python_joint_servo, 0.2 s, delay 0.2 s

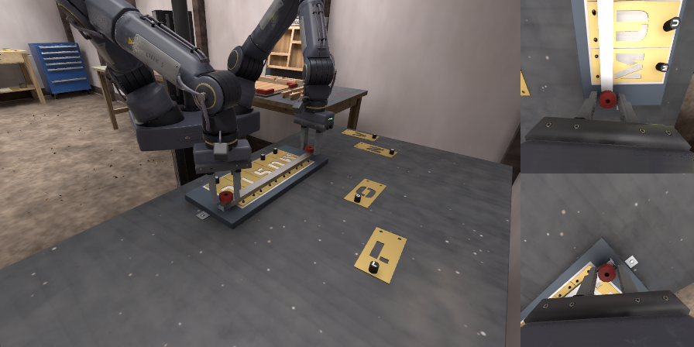R joints 1 59 21 73 -43 62 -128, 576 -101 50, 0 1 -100, -28 -96 -1, 38. L joints 6 36 4 106 -34 43 128, 452 233 48, 0 0 -100, -97 -25 0, 38. Torso joints 542. Base. Camera 1036 -268 372, -77 42 -48, 48 88 0
right.servo_j([0.012, 1.023, 0.365, 1.272, -0.747, 1.089, -2.238])
right.gripper.move(0.038)
left.servo_j([0.105, 0.627, 0.065, 1.849, -0.598, 0.743, 2.231])
left.gripper.move(0.038)
torso.move(0.542)
base.move(0.000, 0.000, 0.000)

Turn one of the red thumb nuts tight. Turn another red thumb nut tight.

right.servo_j([0.062, 1.043, 0.460, 1.272, -0.832, 1.125, -2.754])
right.gripper.move(0.024)
left.servo_j([-0.011, 0.626, -0.083, 1.851, -0.483, 0.704, 2.695])
left.gripper.move(0.027)
